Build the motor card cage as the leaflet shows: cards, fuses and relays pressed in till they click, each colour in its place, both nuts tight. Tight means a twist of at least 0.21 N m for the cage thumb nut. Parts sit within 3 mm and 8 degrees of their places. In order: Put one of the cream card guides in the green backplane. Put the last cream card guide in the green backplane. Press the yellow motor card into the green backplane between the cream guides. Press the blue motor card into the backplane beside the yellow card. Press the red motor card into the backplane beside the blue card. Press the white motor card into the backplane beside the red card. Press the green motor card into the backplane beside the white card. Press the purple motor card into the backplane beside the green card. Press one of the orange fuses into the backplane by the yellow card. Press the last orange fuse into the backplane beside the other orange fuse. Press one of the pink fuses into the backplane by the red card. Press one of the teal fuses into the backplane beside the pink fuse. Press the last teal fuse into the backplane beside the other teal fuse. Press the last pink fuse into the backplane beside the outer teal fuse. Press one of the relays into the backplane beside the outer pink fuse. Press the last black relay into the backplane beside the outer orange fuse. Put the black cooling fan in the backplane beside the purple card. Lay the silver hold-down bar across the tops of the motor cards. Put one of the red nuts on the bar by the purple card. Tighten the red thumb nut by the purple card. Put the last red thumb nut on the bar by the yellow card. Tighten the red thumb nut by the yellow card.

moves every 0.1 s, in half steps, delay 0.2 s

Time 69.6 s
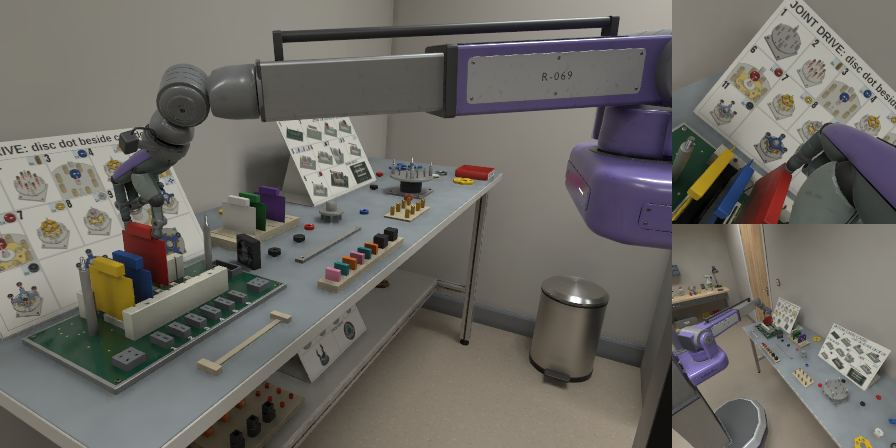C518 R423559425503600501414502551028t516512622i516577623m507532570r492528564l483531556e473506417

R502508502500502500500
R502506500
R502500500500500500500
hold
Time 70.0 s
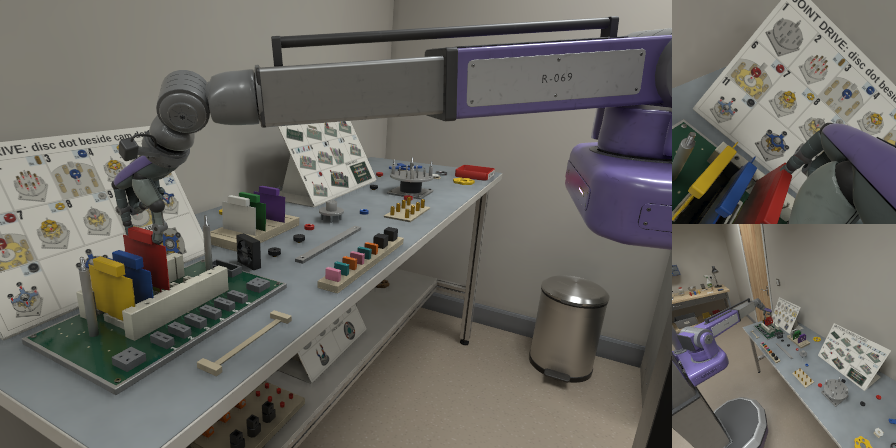C518 R423561425503600501414502551028t516512622i516577623m507532570r492528564l483531556e473508417

hold
R504508502
R504520502
R502524500
R502522500
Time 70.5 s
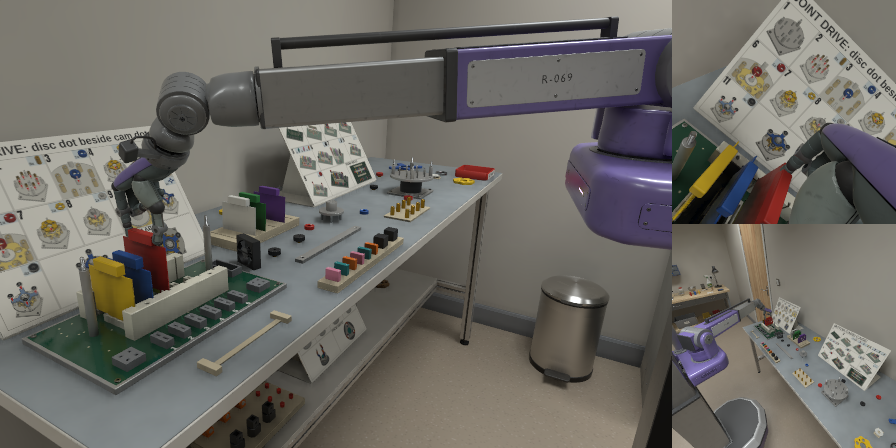C518 R423562425503600501414502551028t516512622i516577623m507532570r492528564l483531556e473509417

R502516500
R502512502
R502510502
R504510501
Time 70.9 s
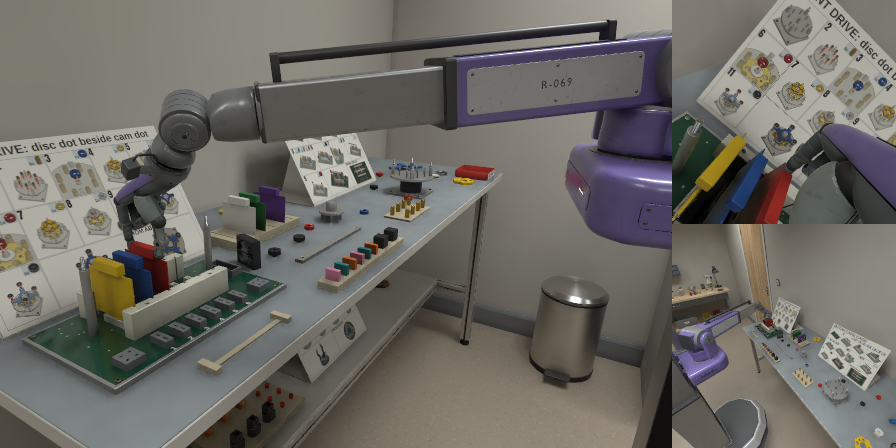C518 R423568425503600501414502551028t516512622i516577623m507532570r492528564l483531556e473514417

R502514500
R502518502
hold
hold
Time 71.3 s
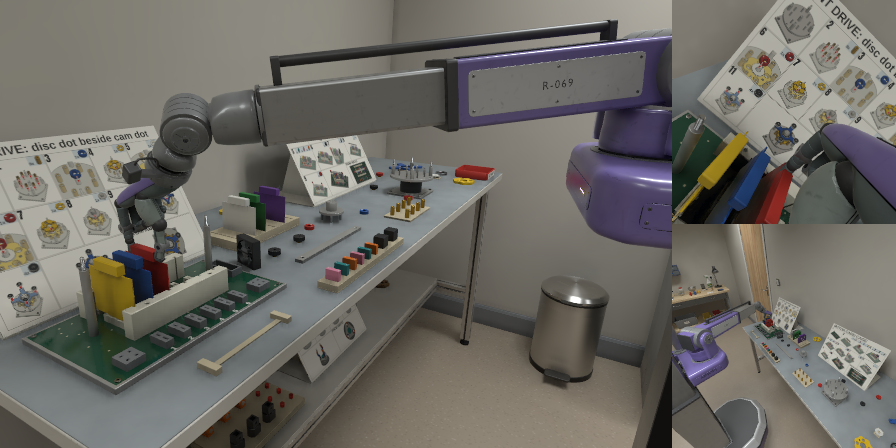C518 R423569425503600501414502551028t515512622i516577623m507532570r492528564l483531556e473515417

R502514502t500512498i501486499
R502512502t500504500i500495500r500500499
R502508502t500499500i500501500r500500499
R502506502r499500500
R502504502t500499500r499500500
R502498502t500498500i500501500r500500499
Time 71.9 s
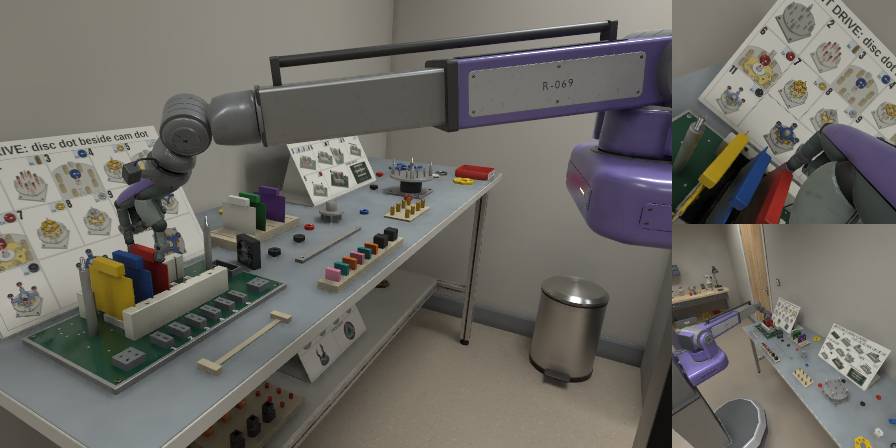C518 R423569425503600501414502551029t515512622i515579623m507532570r493528564l483531556e473515417

R502480502t500496500i500503500r501500500
R501456504t500493499i500509499m500501505r500500503l500499504
R504436513t500491500i500510499m499502510r499499505l499500505
R509430525t500495500i500508499m499502511r499502509l499500509
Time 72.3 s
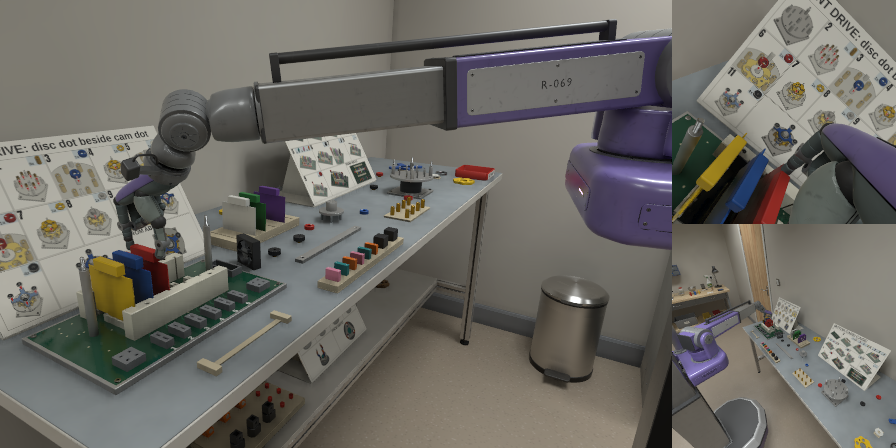C518 R423566425503600501414502551033t515508622i515582623m507532570r493528565l484531556e473513417

R516448550t500499500m499503510l500500505
R521472575m500502507r500501504l500500506
R525490602500500502500t500501500m500502505r500501503l500500504
R529498619r499501503l500502506
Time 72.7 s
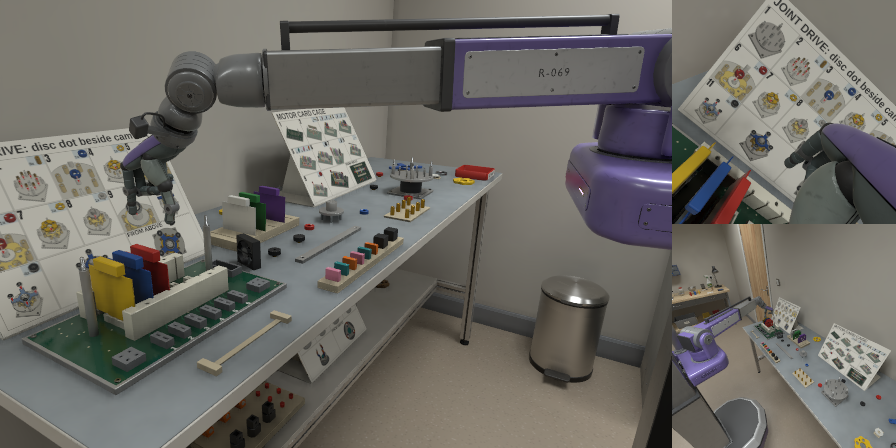C518 R425554433503600501414502551046t515502622i515591622m506535583r492530574l483531564e475503422

R531502623l500502504
R532502627500500502500r500501501l500501502
R532502627l500501501
R532502627
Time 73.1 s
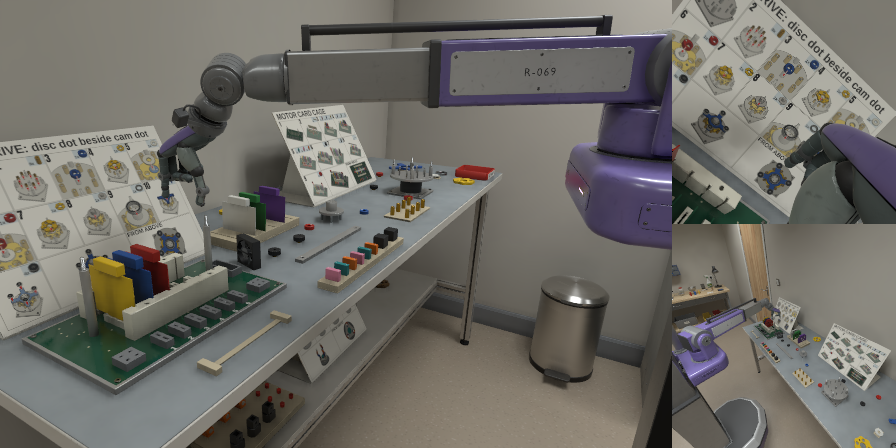C518 R431554458502600500414502551046t515503622i515591622m506536586r491531578l482532570e481502443

R532502627l500500501
R532502625
R533502623502500502500
R531504619
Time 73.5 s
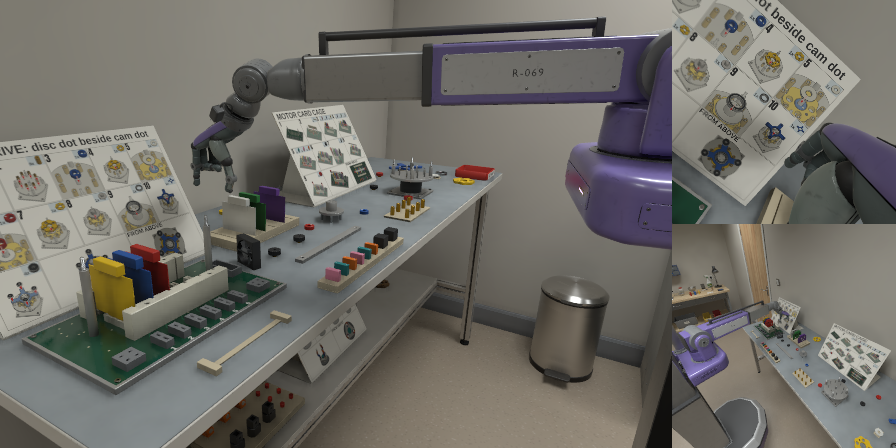C518 R438555486501600500414501551046t515503622i515591622m506536586r492532578l482532570e487503466

R526512596500500502500
R519522571
R513532540
R506536515
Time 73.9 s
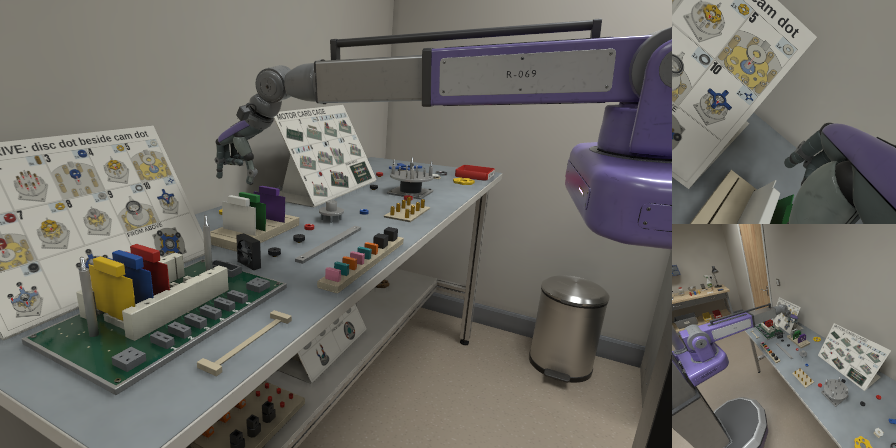C518 R443558509500600499414500551046t515503622i515591622m506536586r492532578l482532570e492505487

R503524504
hold
hold
hold
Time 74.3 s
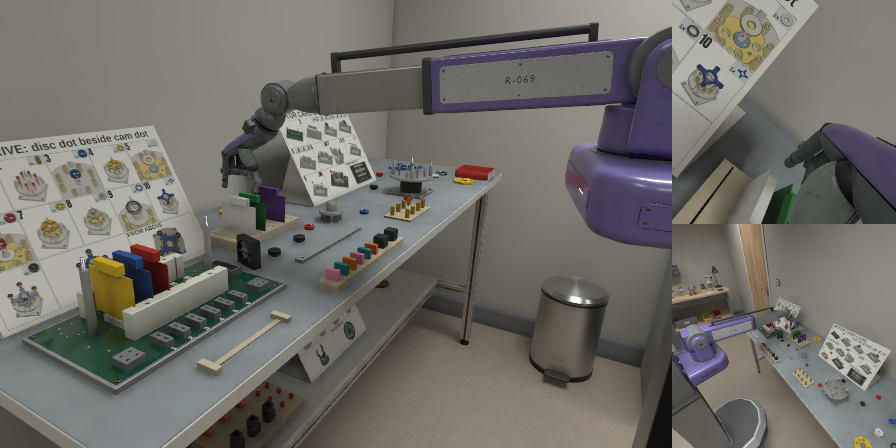C518 R445564513500600500414500551046t515503622i515591622m506536586r492532578l482532570e494511492

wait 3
R500498498
hold
R502498500
hold
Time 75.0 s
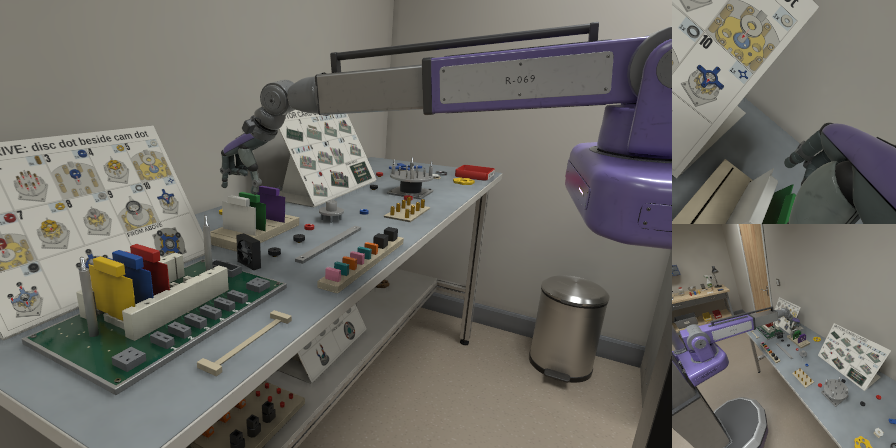C518 R444564513500600500414500551046t515503622i515591622m506536586r492532578l482532570e493511492

R502500500t500501500i500498500
R502510500498500502500t500505500i500495501
R502522500493500505500i500497501
R502526502i500498500
R502524500498498502500t500502500i500496500
R502518498t500502500i500495501
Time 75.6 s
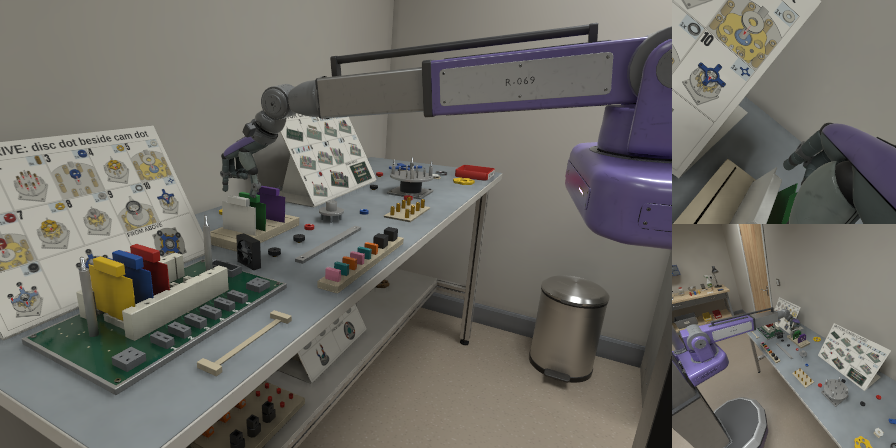C518 R444567513498600497414500551040t515507622i515588622m506536586r492532578l482532570e494515493

R502510500i500492501
Rt500502500i500492500
Rt500502500i500496500
Rt500503500i500504500
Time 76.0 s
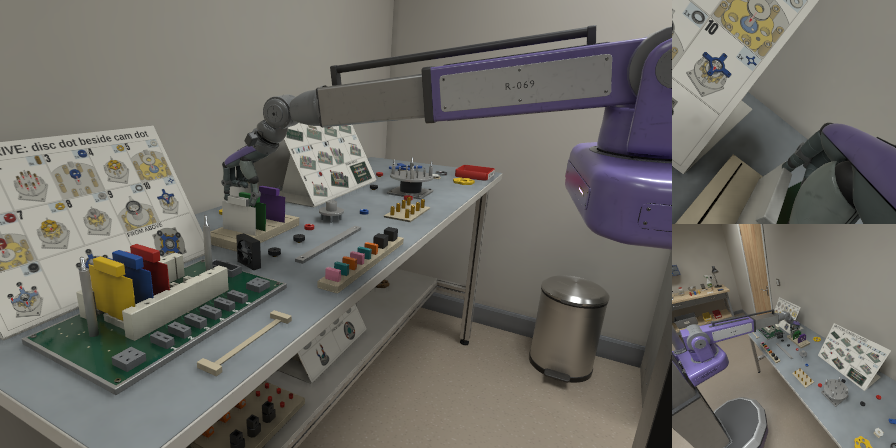C518 R444571512498600497413500550035t515509622i515582623m506536586r492532578l482532570e494517493

Ri500499500
Rt500509499i500490500m500499497r500499496l501500498
Rt501516498i501481499m500498496l502499496
Rt501516497m500498496r500499496
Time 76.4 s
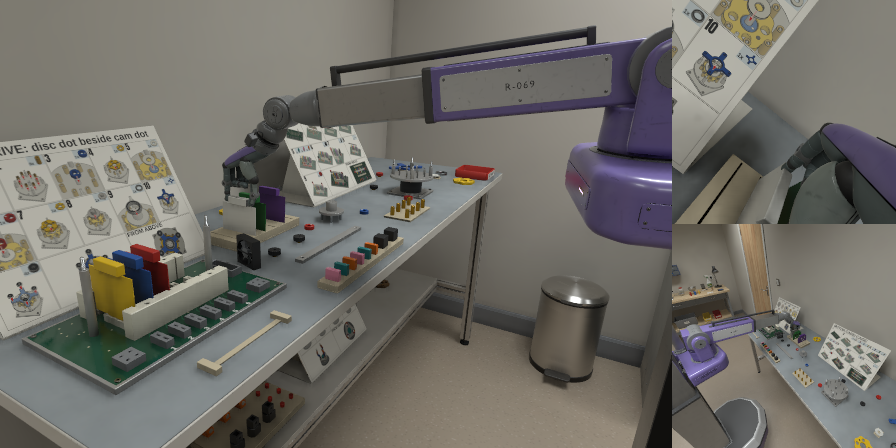C518 R444571513498600497413500550032t515511622i515582623m506536587r492532578l482532570e494517493

Rt501517497m500498496r500499496l502499496
Rm500498496r500499496l501499496
R502496500m500499496r500499496l501499496
R502478500t501515497m500499496r500499496l501500496
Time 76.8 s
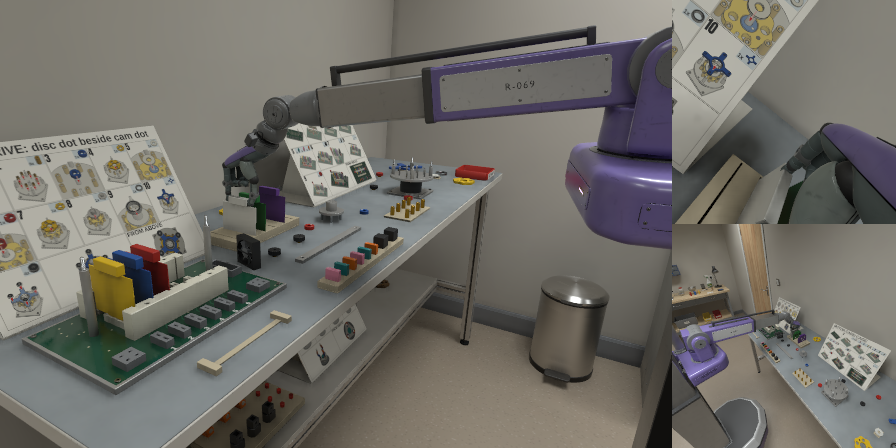C518 R444571512498600497413500550029t515513622i515579623m507534582r492530574l483531566e494517493

R502454498i502483498m500499496r500499496l501500497
R503432492m500499496r500499496l501500497
R504420482t500515497m500499496r500499496
R508426457m500500496r500500496l500501498
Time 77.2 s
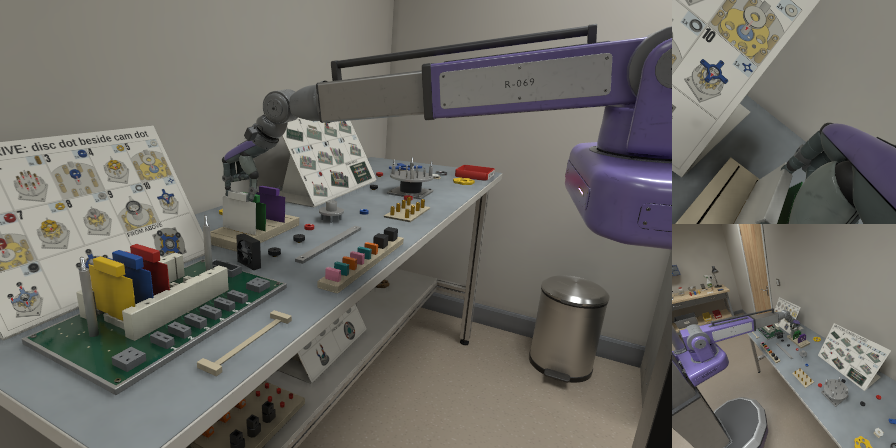C518 R444567512498600497413500550028t516513622i515579623m507532577r492529569l483530560e494513493

R511442431
R512454405500500498500
R510458388m500501498r499500497
R505460380500500498500
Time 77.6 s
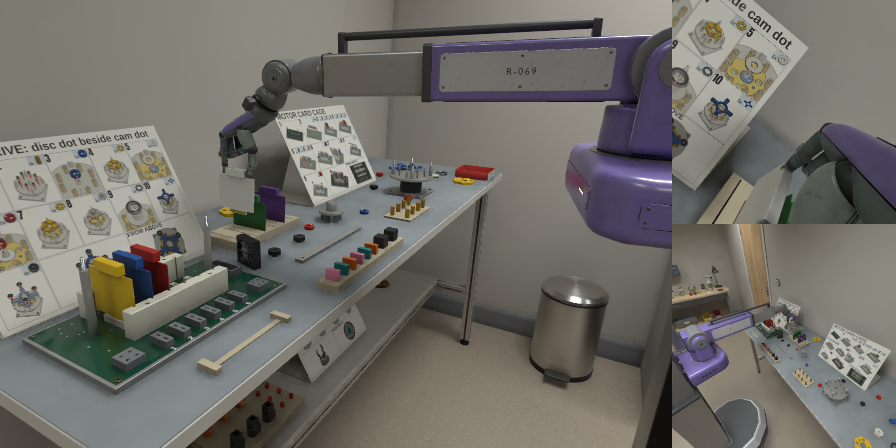C518 R445552503498600497413499550027t515513622i516579623m507532572r492529565l483531557e496501485

R497462379500498498500
R487462381500498498500
R479460384
R468462385500500498500
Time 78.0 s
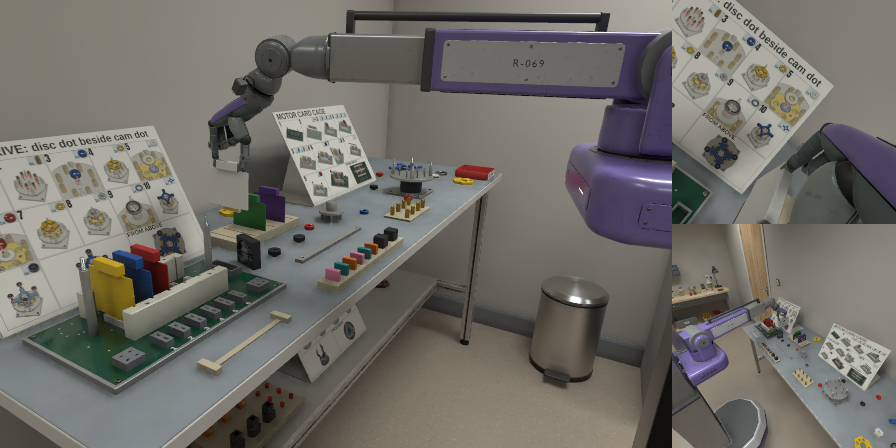C518 R446543478499600498413500550027t515513622i516579623m507533570r492529564l483531557e497493463

R460462390501498496500
R456464400
R457470410
R463486429
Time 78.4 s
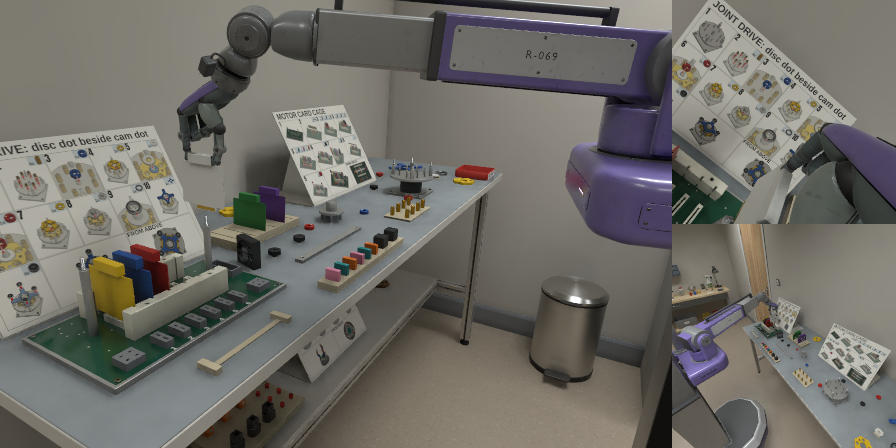C518 R439535453501600499413501550027t515513622i516579623m507533570r492529564l483531557e490486442

R472510448
R479546463
R483576472500500500500
R492592483
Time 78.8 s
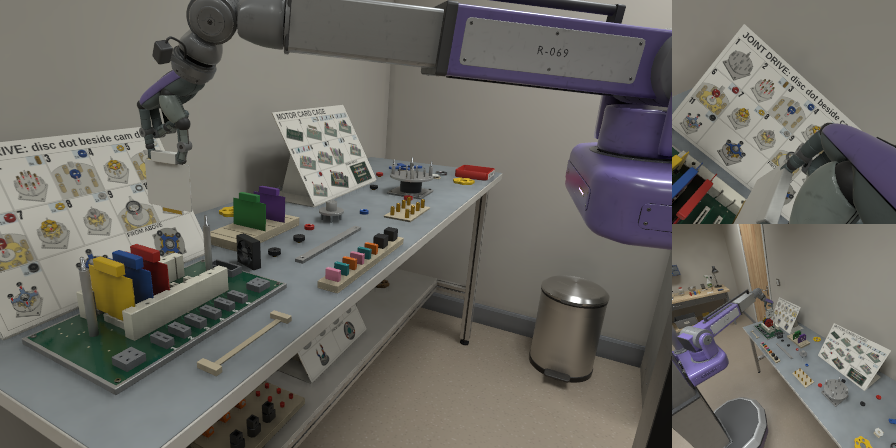C518 R430534435502600499413502549027t515513622i516579623m507533570r492529564l483531557e480487426

R499592492t502515497l501500500
R502572498
R502550500
R502524500
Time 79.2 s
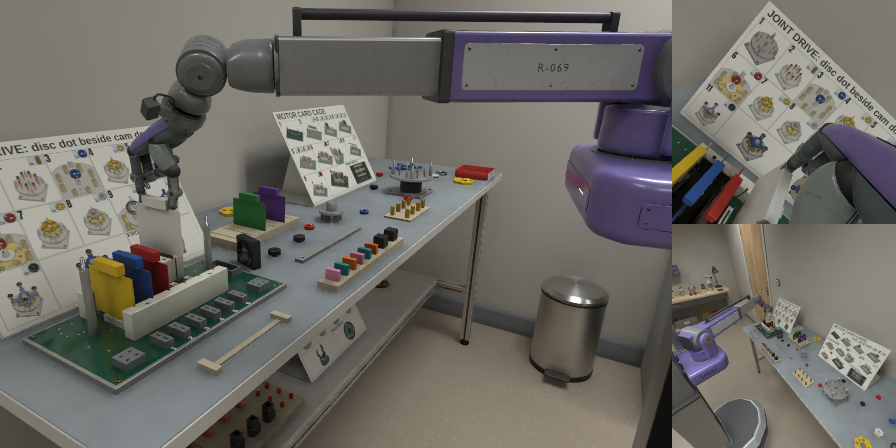C518 R428552432502600499413502549027t515513622i516579623m507533570r492529564l483531557e478500424

hold
hold
hold
hold
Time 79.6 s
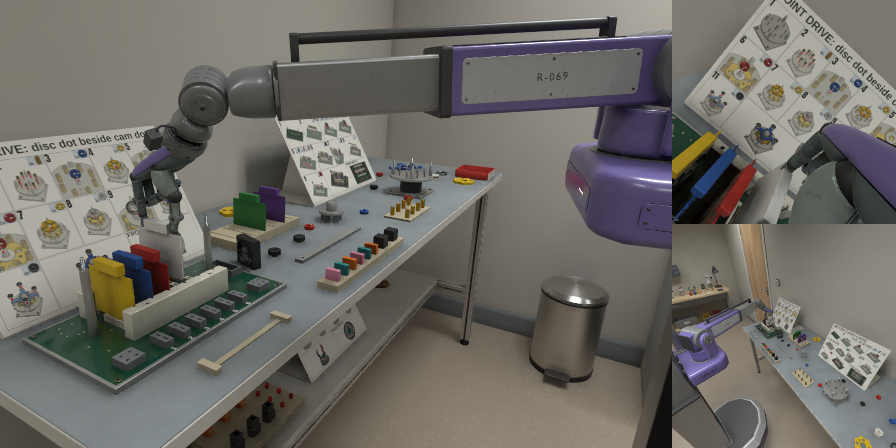C518 R428559431502600499413502549027t516513622i516579623m507533570r492529564l483531556e478506424

hold
R504496502
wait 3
R502498500502500498500
R502498500504502497500
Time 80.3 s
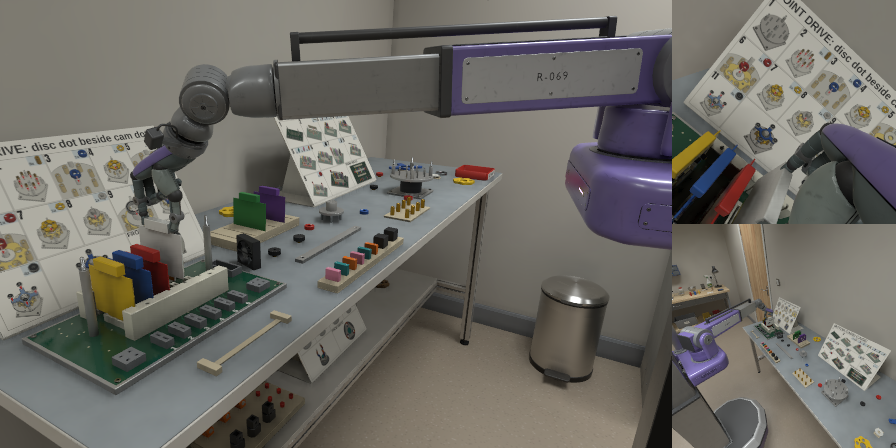C518 R428559432502600499413502549027t516513622i516579623m507533570r492529564l483531556e478506424

R502502500
R502506502t500515497
R502508502
R502508502
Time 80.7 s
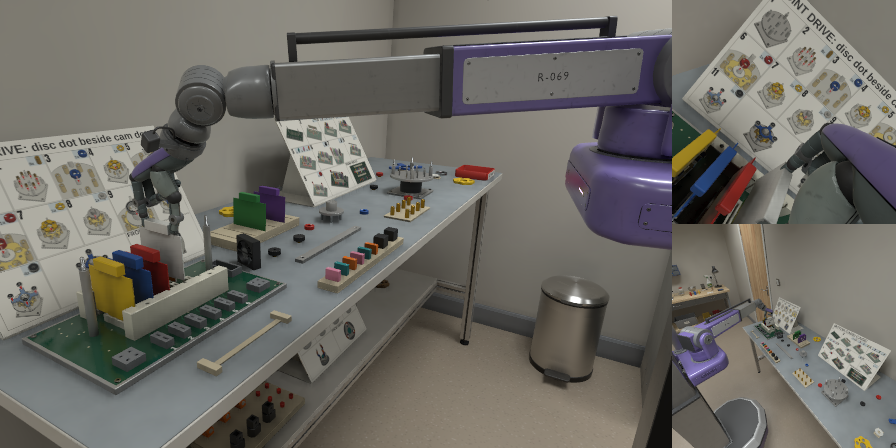C518 R428560431503600501413502550027t516513622i516579623m507533570r492529564l483531556e477507423

hold
hold
hold
R502510500
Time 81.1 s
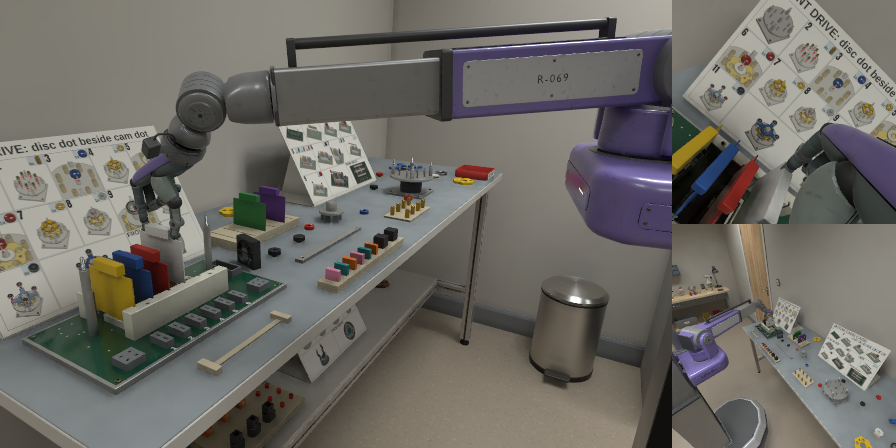C518 R428562432503600501413502550027t516513622i516579623m507533570r492529564l483531556e477508423

R502522500
R504524502
R504522502
R502516500
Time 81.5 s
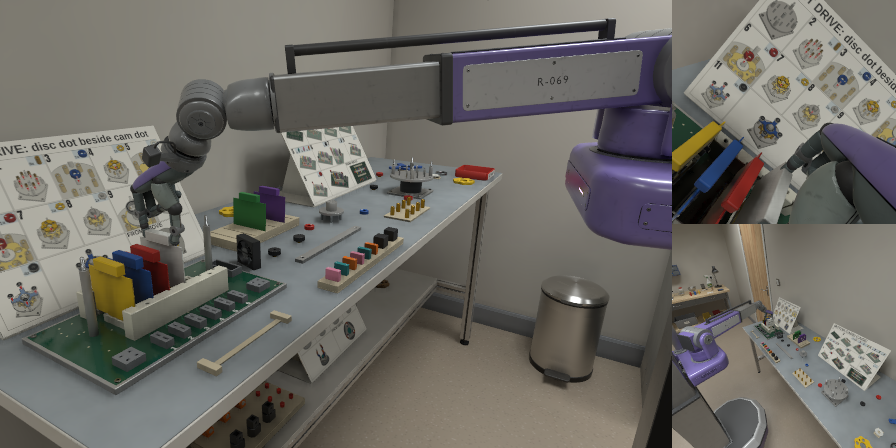C518 R428565431503600501413502550027t516513622i516579623m507533570r492529564l483531556e477511423

R502512500
R502510500
R504510502
R502514502
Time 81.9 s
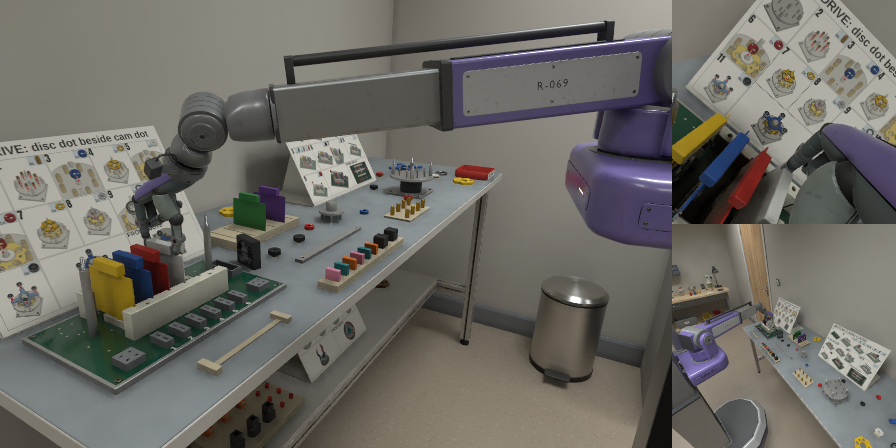C518 R428568431503600501413502550027t516513622i516579623m507533570r492529564l483531556e477514423

R502518502
hold
hold
Rt501511498i501487499r500500499
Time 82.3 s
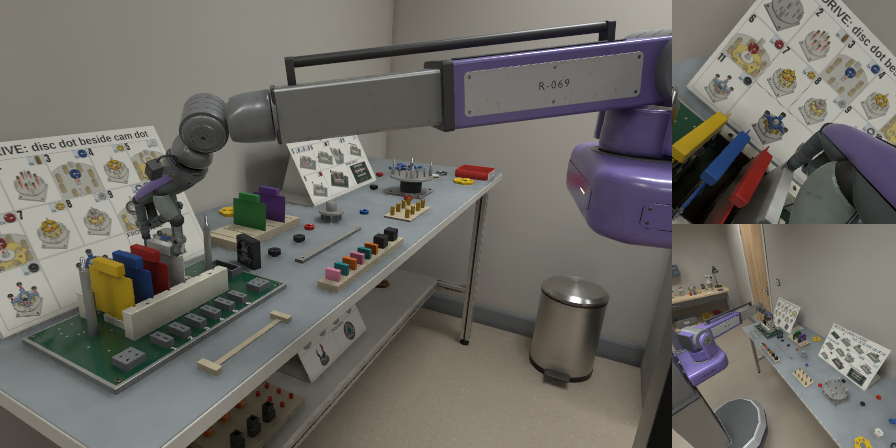C518 R428569431503600501413502550027t515514622i515580623m507533570r492529564l483531556e477515423

R502512502t500504500i500496500l500500501
R502510502t500499500i500501500r499500500l499500500
R500508502r499500500l501500500
R502504502t500499500r500500499l501500500
R502500502t500498500i500501500r501500500l501500500
R502480502t500496500i500503500
R501456504t500492500i500508499m500500505r500500503l500500502
R504436513t500490500i500510499m500501510l500500508
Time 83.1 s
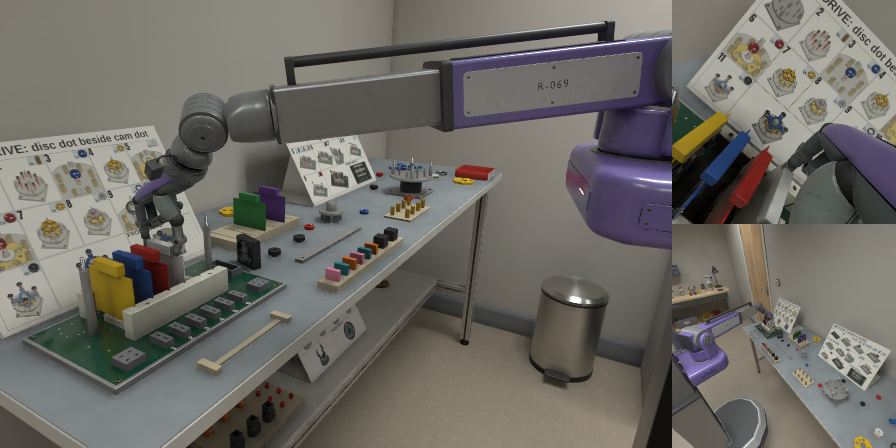C518 R428569431503600501413502550031t515511622i515582623m507533570r492529564l483531556e477513423

R509430527t500494500i500507499m500502511r499501509l500500506
R515450552t500499500m500503510r499501506l500501509
R520474577m500502507r500501504l500501505
R527490604500500502500r500501503
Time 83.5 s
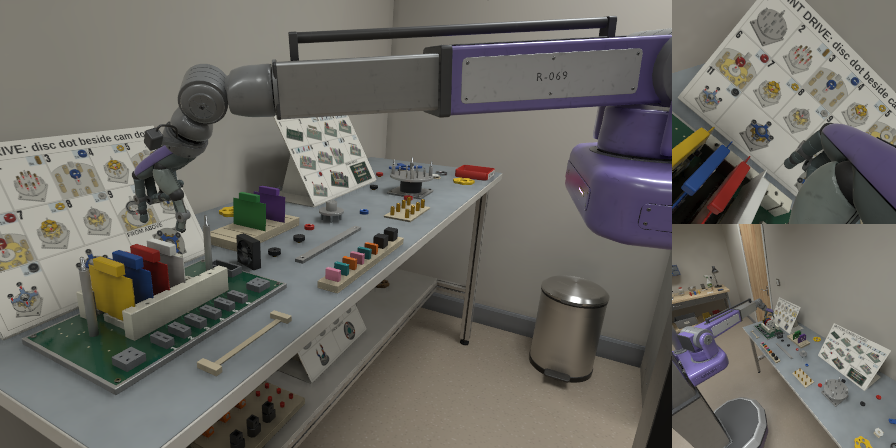C518 R428557434503600501414502550045t515502622i515591622m507534579r492529569l482530561e478505425

R531498621m500501502r500501503l500501502
R532502627r500501503l500501502
R532502627500502502500r500501503l500501502
R532502627l500501504
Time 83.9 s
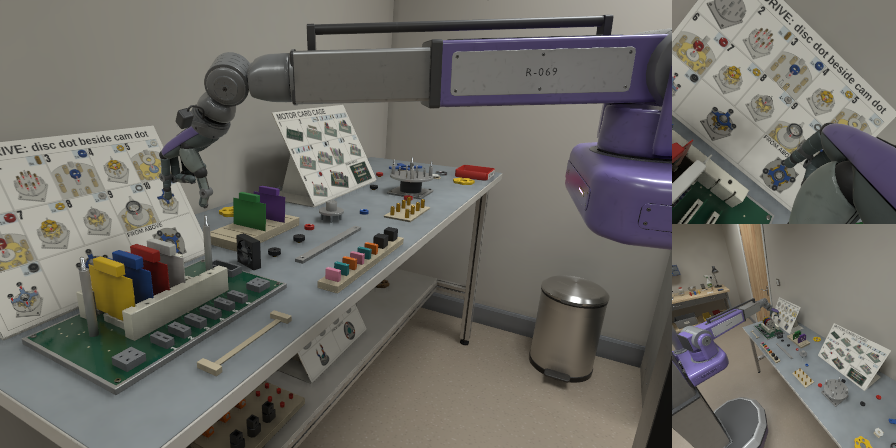C518 R434554459503600501413502550045t515503622i515591622m507536586r492530575l482532567e485502449

R532502627500500502500
R534502629
R532502627
R532502625
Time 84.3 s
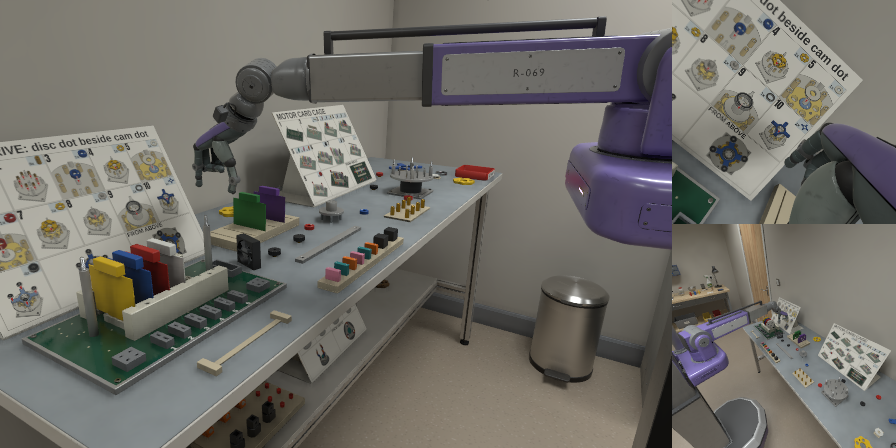C518 R440555483502600500414501550045t515503622i515591622m507536586r492531578l482533570e490503467

R531504621500502502500
R526512598
R519522573
R513532542502500500500
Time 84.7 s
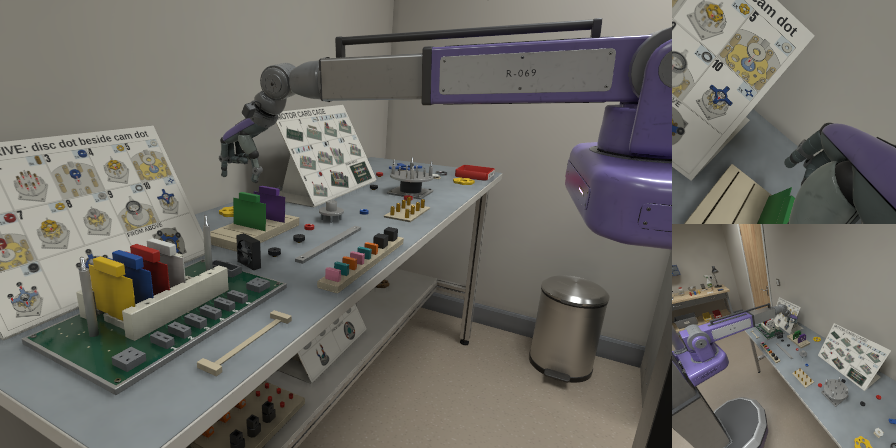C518 R447556510501600499414501550045t515503622i515591622m507536586r492531578l482533570e495504490

R508536519
R503522504
R502508500
hold
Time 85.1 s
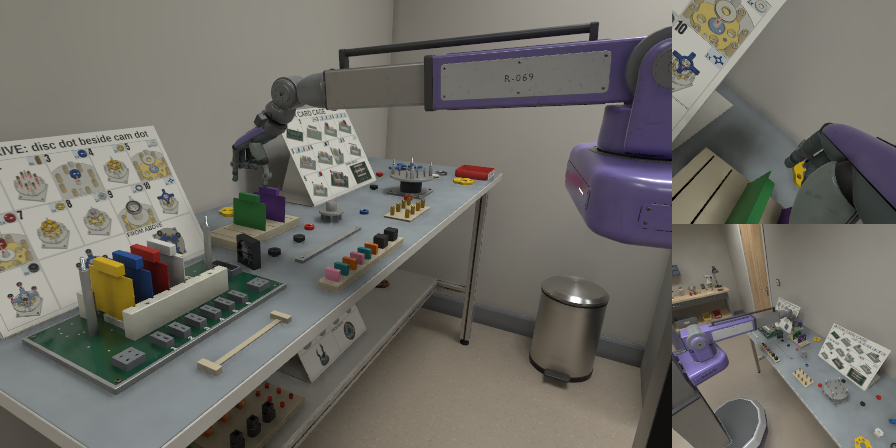C518 R449563521500600500414501550045t515503622i515592622m507536586r492531578l482533570e497510499

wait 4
R502498498
hold
hold
hold
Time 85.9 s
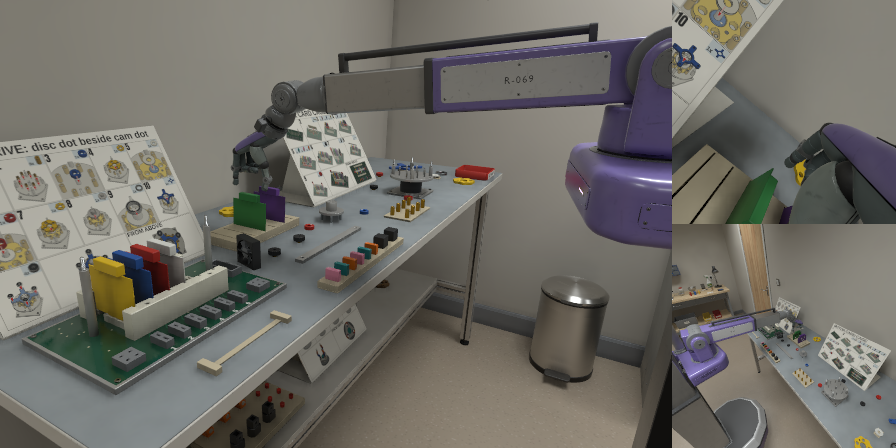C518 R449564521500600500414500551045t515503622i515592622m507536586r492531578l482533570e497511499

R500510500498500504500t500503500i500501500
R500522500493500505500t500505500i500499500
R500526500
R502524500498500502500i500498500
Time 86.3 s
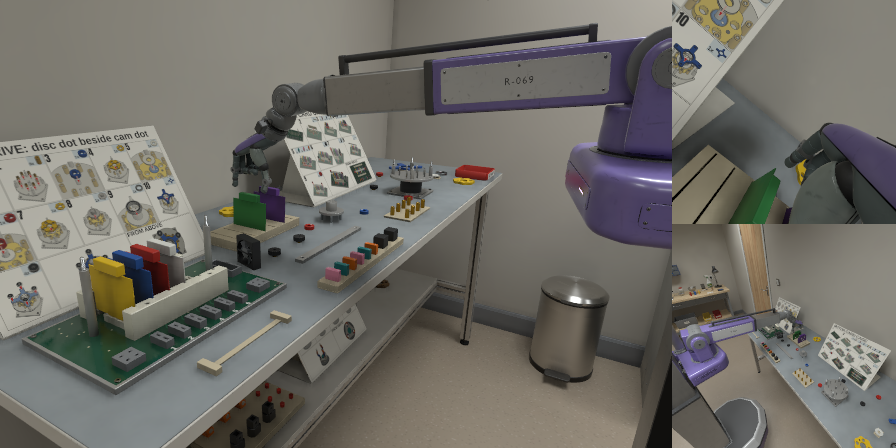C518 R449567521499600498414500551043t515506622i515592622m507536586r492531578l482533570e498513500

R502516498t500502500
R502508500i500496501
R502504500i500493501
Rt500501500i500490501
